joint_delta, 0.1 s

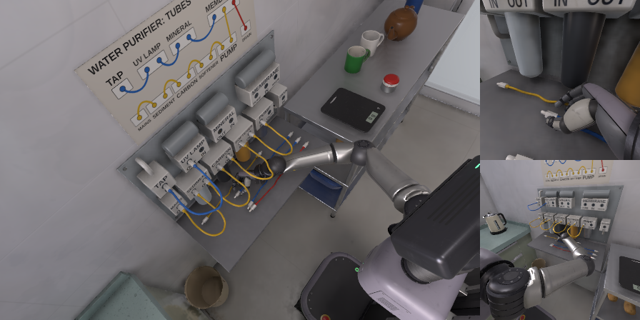R joints 72 35 98 84 67 31 -111, 616 34 822, 0 71 -70, 100 0 0, 12, tips 12 22 104, 13 57 105, 5 37 62, -8 34 55. Torso joints 668. Base. Camera 211 270 1786, 43 -31 -85, -75 -65 -15

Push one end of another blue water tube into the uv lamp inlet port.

R493496492486507483482499t500500500i500499500m500500500r500500500 B500500500
